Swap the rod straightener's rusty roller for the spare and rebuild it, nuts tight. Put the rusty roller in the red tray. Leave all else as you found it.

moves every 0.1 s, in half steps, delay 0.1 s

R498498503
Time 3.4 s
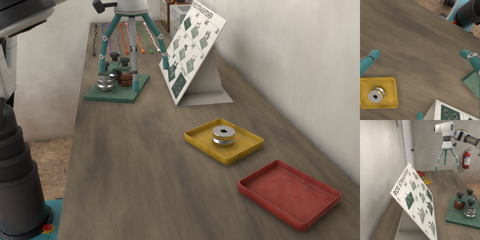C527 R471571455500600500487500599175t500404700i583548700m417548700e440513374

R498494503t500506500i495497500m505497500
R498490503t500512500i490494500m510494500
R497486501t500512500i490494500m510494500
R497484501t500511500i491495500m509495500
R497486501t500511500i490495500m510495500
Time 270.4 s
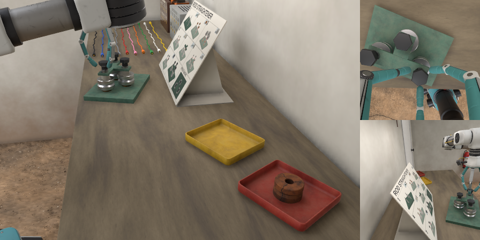C527 R437587524500600500481500402043t500472699i524514700m476514699e466525441

R498498501500356500500
R497496499500356500500
R497496499500356500500
R496496500500356500500
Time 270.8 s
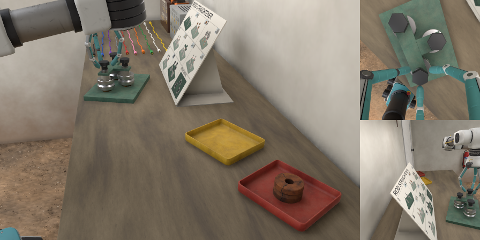C527 R437586524500600500568500427044t500472700i524514700m476514699e466527442

R496498500500356500500
R496498502500354500500
R498498501500354500500
R498498501500354500500
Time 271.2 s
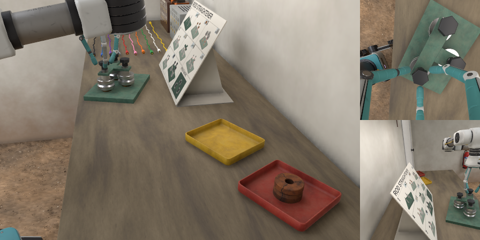C527 R437586524500600500600500501044t500472700i524514700m476514699e467529442

R497498499499356498500
R497496499499356498500
R496496500500356500500
R496496502500358500500e502506499
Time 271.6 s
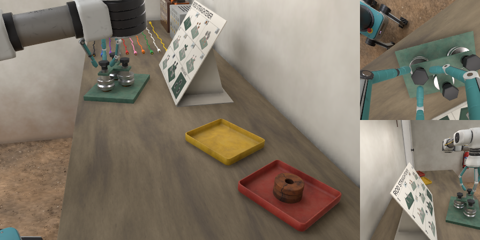C527 R437586524500600500566500575044t500472700i524514700m476514699e467531443

R496498502500376500500
R498498501500398500500t500503500i497498500m502498500
R497498499500436500500t500506500i495497500m504497500
hold
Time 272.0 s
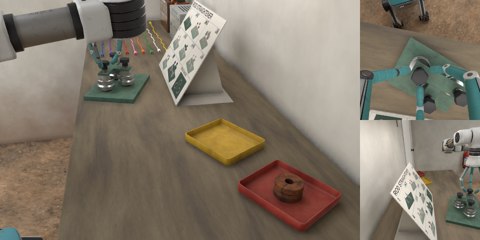C527 R437586524500600500502500600041t500473700i523513700m477513699e467532443

R497498499500492500500t500506500i495497500m504498500
R496498502500508500500t500505500i496498500m504498500
R496498502500548500500t500504499i495497499m505498499
R496498502500594500500t500513495i483490493m516491494
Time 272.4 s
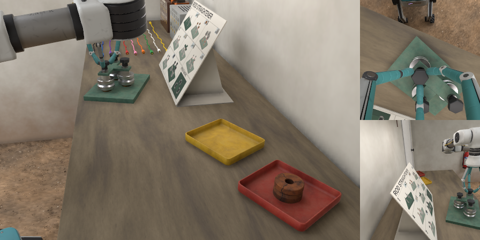C527 R437586524500600500495500600029t500479700i518510700m481511699e467532443

R498498501500628500500t500516494i480489492m519489493
R497498499500640500500t500515495i482491493m516489494
R497496499500644500500t500517495i479489492m519487493e500488496
R496496500500644500500t500518494i476488491m521485491
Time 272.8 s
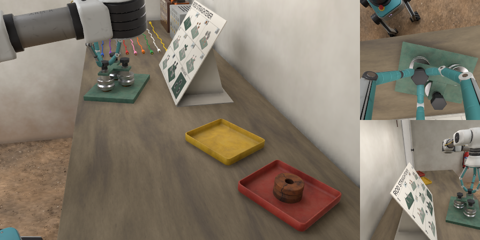C527 R437586524500600500562500579025t500481699i517509699m484511699e467531442

R496496502500646500500t500519494i476488490
R498498501500646500500
R497498499500646500500i476487490
R497498499500644500500m522484491
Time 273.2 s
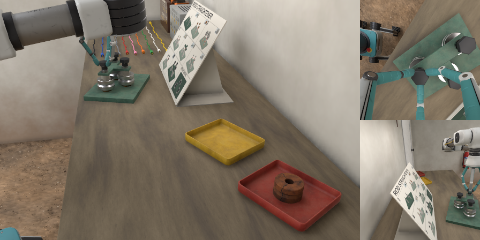C527 R437586524500600500600500506025t500481699i516509699m484510699e467529442

R497498499500644500500
R496498500500644500500e498484496
R496496500500646500500
R496496500500646500500t500519493i475487489m522483490
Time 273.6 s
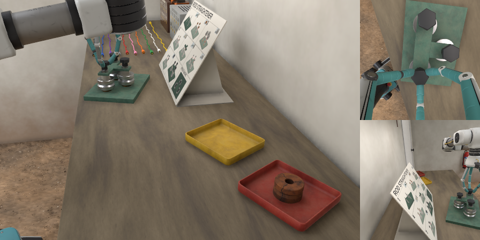C527 R437586524500600500572500430025t500482699i516509699m484510699e466527442

R496498500500646500500
R496498500500644500500t500521493i473486489m524482489
R496496500500644500500t500522492i471485487m526481488
R496496500500644500500t500523492i469484487m527480487
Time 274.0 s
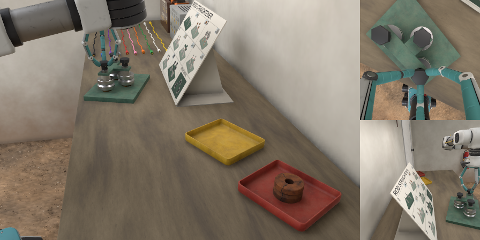C527 R437586524500600500506500400025t500482698i516509699m484510699e466525441

R496498500500644500500i470484487
R496498500500644500500
R496498500500646500500m526481487e498484496
R496498502500646500500
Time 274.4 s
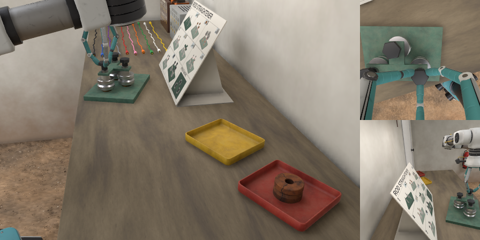C527 R437586524500600500431500428024t500482698i516509699m484510698e466524441

R496496502500646500500
R496498502500642500500
R496496502500628500500
R496498502500606500500t500517494i478488491m520485491
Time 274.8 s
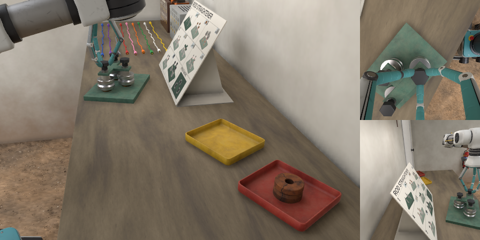C527 R437586524500600500400500504024t500482698i516509699m484510698e466520440

R496498502500568500500t500506499i492496498m507495498
Rt500499500i501500500m499500500
Rt500499500i501501500m499501500
Rt500499500i501502500m498501500
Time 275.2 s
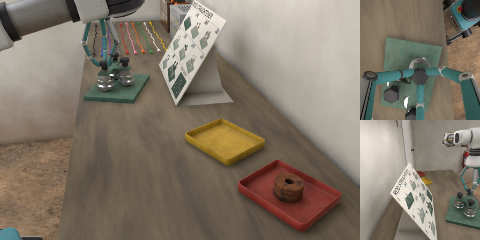C527 R437586524500600500413500549027t500480699i517509699m483510699e465519440

Rt500499500i501502500m498501500
Rt500495500i505504500m495502500
Rt500493500m495503500
Ri505503500
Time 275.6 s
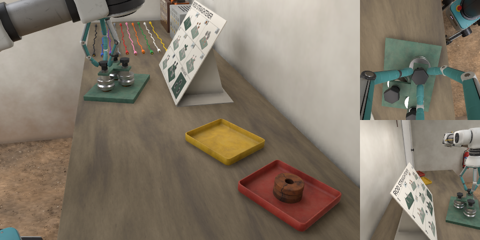C527 R437586524500600500413500550039t500474699i522513699m478513699e465519440

hold
R497498499500474500500m499500500
R497498499500430500500
R497498499499388498500e504512498
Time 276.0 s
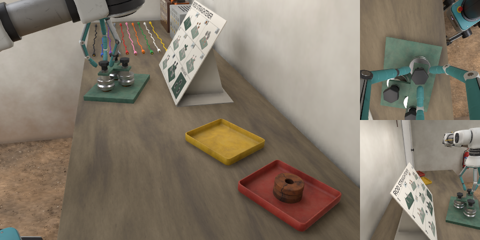C527 R437586524500600500407500538044t500471699i525514699m476514699e465520440

R497498499499364498500
R497496499499358498500
R496496502500356500500
R496498502500356500500
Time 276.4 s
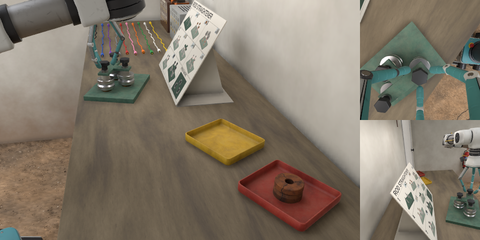C527 R437586524500600500408500461044t500471699i525514699m476514699e466522441

R498500501500354500500
R497498499500354500500
R497498499500354500500e502508499
R497498499500356500500
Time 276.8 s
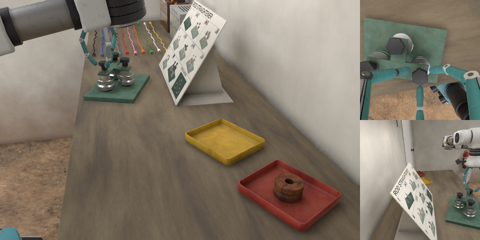C527 R437586524500600500459500409044t500471699i525514699m476514699e466524441

R496498502500356500500
R496498502500356500500
R496498502500356500500
R497498499500356500500
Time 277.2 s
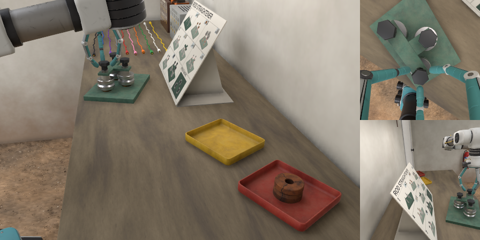C527 R437586524500600500540500408044t500471699i525514699m476514699e466526442

R496498500502356499500
R497498499502354499500
R498498501500354500500
R497496499500354500500
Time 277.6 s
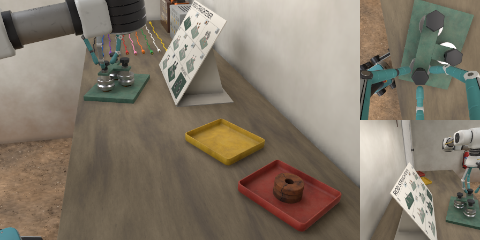C527 R437586524500600500595500468044t500471699i525514699m476514699e467528442

R496498502499356498500
R496498500499356498500
R498498501499356498500e500502500
R497498499500356500500
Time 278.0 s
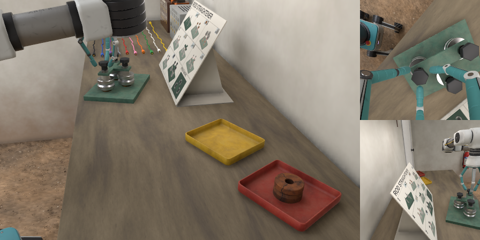C527 R437586524500600500582500558044t500471699i525514699m476514699e467530443

R498498501500356500500
R497498499500364500500
R496498502500380500500
R496498500500412500500t500505500i496497500m504498500
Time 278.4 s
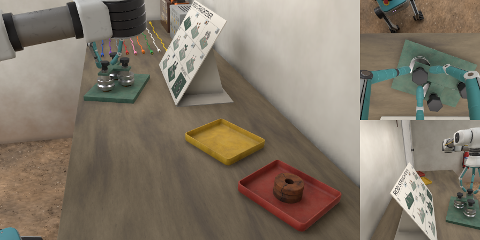C527 R437586524500600500516500599044t500471699i525514699m476514699e467531442

R496498500500450500500t500510500i492495500m508496500
Rt500511497i485491496m514492496
R498498501499498498500t500500501i499500500m500500501
R498498501499526498500t500502500i497499500m503498500
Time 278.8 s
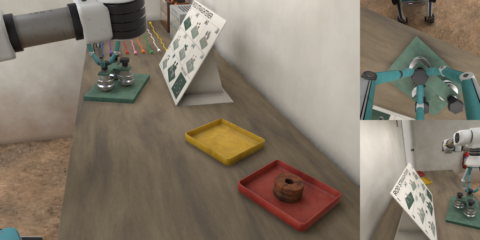C527 R437586524500600500494500600027t500480698i517509698m483510698e467532442

R498498501500572500500t500520494i477487491m523486491
R497498499500612500500t500538484i455474476m545474476
R497498499500636500500t500542480i449471469m550470469
R496498502500642500500t500536484i454474474m544473474
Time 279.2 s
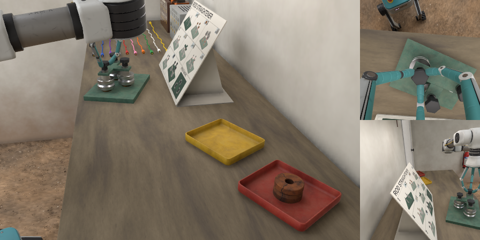C527 R437586524500600500535500594024t500482698i516509698m485510698e467531443

R496498502500644500500t500532486i457477477m540474477
R496498502500646500500t500530488i459478479m538475479e500486496
R496498502500646500500t500529488i461479479m537476480
R498498501500646500500t500529489i461479481m536476481
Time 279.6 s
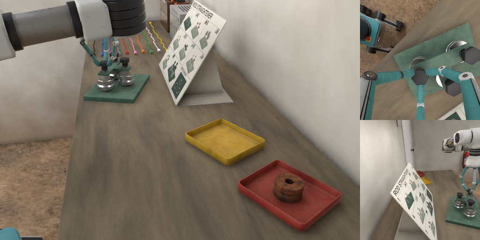C527 R437586524500600500596500527024t500482698i516509698m485510698e467529442

R498498501500644500500t500528489i462479480
R498498501500644500500i462479481m536477481
R497498499500644500500i462480481m535477481
R497498499500646500500
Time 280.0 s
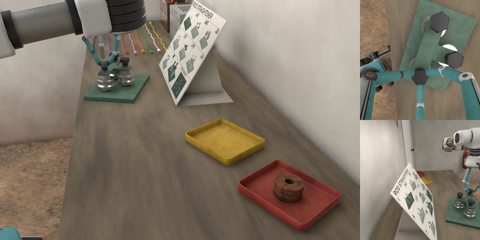C527 R437587524500600500590500456024t500482698i516509698m484510698e466528442

R497498499500646500500
R496498500500646500500
R496498500500644500500
R496498500502644499500e499482494
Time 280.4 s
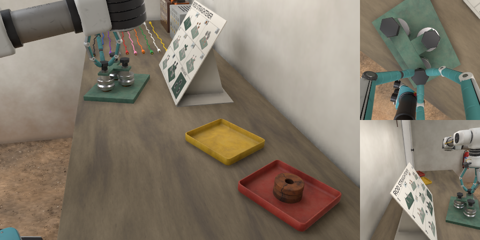C527 R437587524500600500527500404024t500482698i516509698m484510698e466527442

R496498500502644499500
R496498500500646500500t500527490m535477482
R496498500500646500500
R496498500500644500500
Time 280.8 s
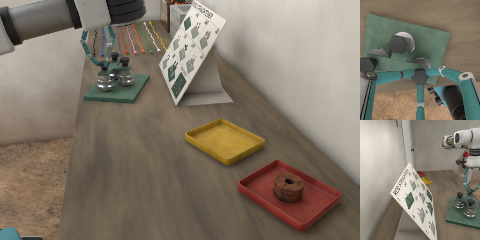C527 R437587524500600500438500422024t500482698i516509698m485510698e466523441

R496498500500644500500
R496498500500644500500
R496498502500646500500
R496498502500636500500t500527490i463481482m534478483
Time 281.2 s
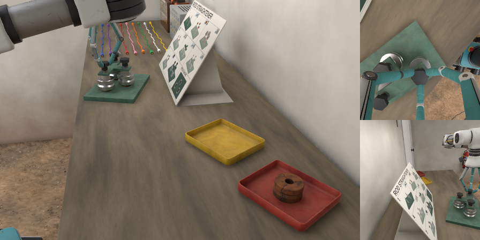C527 R437587524500600500402500483024t500482698i516509698m484510698e466522441

R496498502500620500500
R496498502500588500500t500514496i480490493m518488493e499488494
Rt500501500i499500500m500500501
Rt500499500i501500500m499500500
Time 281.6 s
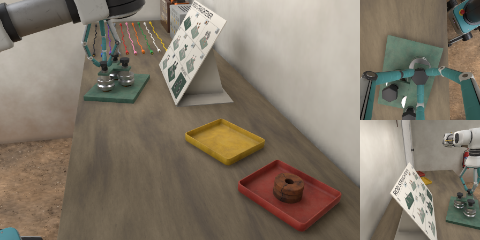C527 R437587524500600500411500546025t500481698i516509699m484510699e465520440

Rt500499500i501501500m499501500
Rt500499499i501501499m499501499
R497498499t500498500i501502500m498501500
Rt500494500i505504500m494503500
Rt500493501
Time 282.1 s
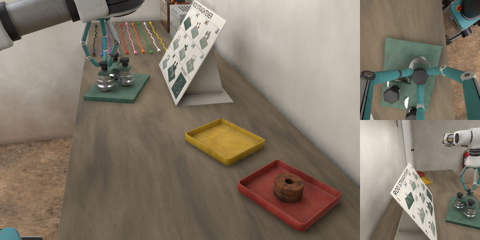C527 R437587524500600500413500550031t500477698i519511699m482512699e465519440

Rt500496501m495502501
R498498501500492500500i502501501
R498498501500454500500
R498498501500408500500
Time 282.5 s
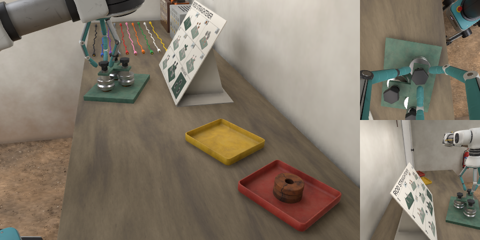C527 R437587524500600500412500547043t500472699i524514699m476514700e465519440

R496498500500374500500
R496498500500360500500
R496498500502356499500t500499500
R496498502502354499500
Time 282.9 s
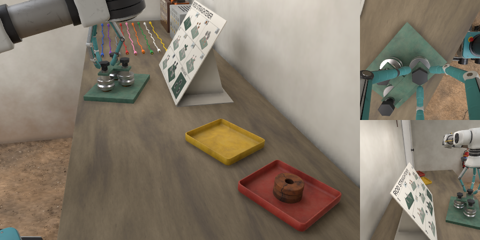C527 R437587524499600500402499480043t500472699i524514700m476514700e466521441

R497498499501356497500
R497498499499356498500
R497498499499356498500e501508502
R498498501500354500500
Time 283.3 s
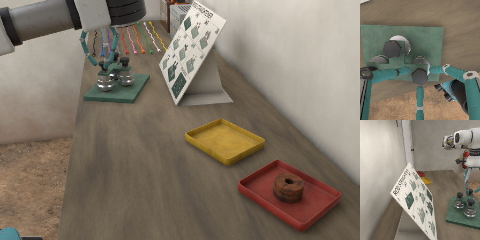C527 R437587524500600500458500409044t500471699i524514700m476514700e466525441

R498498501500354500500
R497498499500356500500
R497498499500356500500
R496498500500356500500
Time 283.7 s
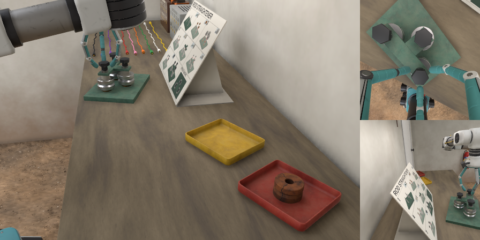C527 R437587524500600500530500405044t500471699i524514700m476514700e466526441

R496498502500356500500
R496498502499356498500
R498498501500354500500
R496498500500354500500
